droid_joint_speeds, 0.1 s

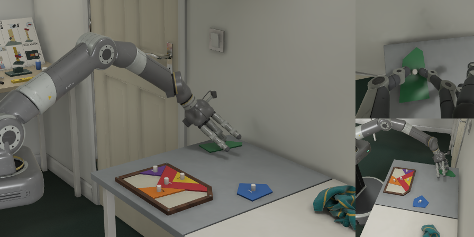R joints -22 58 4 65 141 -37 -22, 871 262 38, 62 -10 -78, -2 -99 12, 21, tips 0 -24 176, 30 125 157, 0 20 178, -30 122 159. Torso joints 652. Camera -61 -1603 812, 36 88 -32, 93 -38 0

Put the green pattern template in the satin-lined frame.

[0.00, 0.03, 0.00, -0.02, -0.01, 0.01, 0.01, 0.86, 0.000, 0.000, 0.000, 0.000, 0.000, 0.000, 0.000, 0.000, 0.000, 0.000, -0.007, 0.017, 0.000]
